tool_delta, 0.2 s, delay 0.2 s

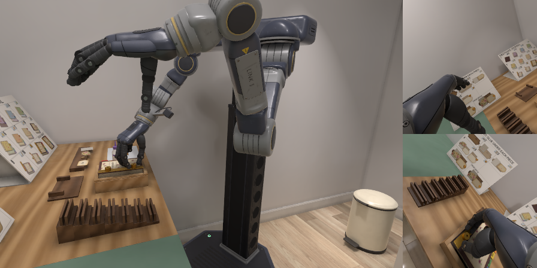R -223 289 708, 0 100 0, -71 0 -70, 24, tips 15 27 125, 24 66 126, 6 66 125, -10 40 64, -21 40 57. L -151 33 403, -47 87 17, 88 44 16, 96, tips 15 12 123, 21 -106 124, 4 -106 125, -13 -107 122, -28 -104 102. Base. Camera 371, 0 25 97, 100 -2 0

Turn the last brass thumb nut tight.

R500499500500501400501t500500500i500500500m500500500r500500502l500500501 L500499501500500500500 B500500500
